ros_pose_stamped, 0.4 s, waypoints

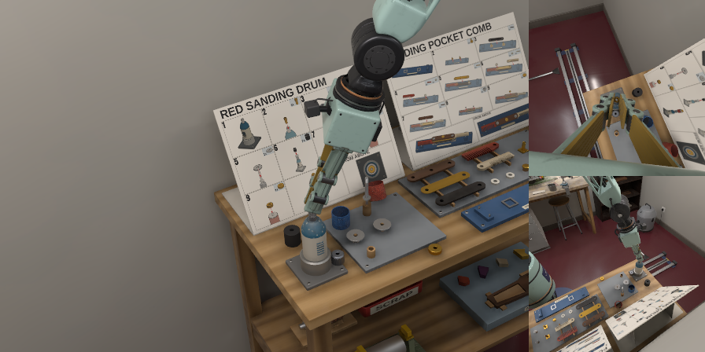R 710 -365 178, 32 -17 -93, -47 -88 0, 12. Camera 1191 562 994, -31 -75 -58, -89 44 -10
pose: {position: {x: 0.7098, y: -0.3649, z: 0.1784}, orientation: {x: 0.953, y: -0.241, z: 0.178, w: 0.044}}
gripper: {position: 0.0122}

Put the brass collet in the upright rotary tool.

pose: {position: {x: 0.7097, y: -0.3649, z: 0.1745}, orientation: {x: 0.953, y: -0.241, z: 0.178, w: 0.044}}
gripper: {position: 0.0093}
